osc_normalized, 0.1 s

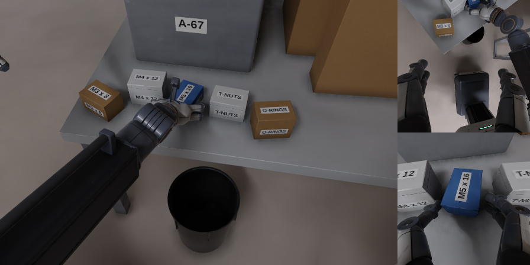R 816 127 595, 69 41 -60, 50 -87 -2, 78, tips 0 -49 145, 12 46 146, -12 46 146. L 504 262 874, 27 -21 -94, -9 -98 20, 126, tips 0 75 145, 12 -74 147, -12 -74 147. Camera 433 -297 1193, 45 43 -78, 69 -73 0

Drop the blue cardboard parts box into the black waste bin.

[0.004, 0.000, 0.000, 0.000, 0.000, 0.000, -0.24, 0.000, 0.000, 0.000, 0.000, 0.008, 0.000, 0.000, 0.008, 0.000, 0.000, 0.000, 0.000, 0.000, 0.000, 0.000, -1.00, 0.000, 0.000, 0.000, 0.000, 0.000, 0.000, 0.000, 0.000, 0.000]
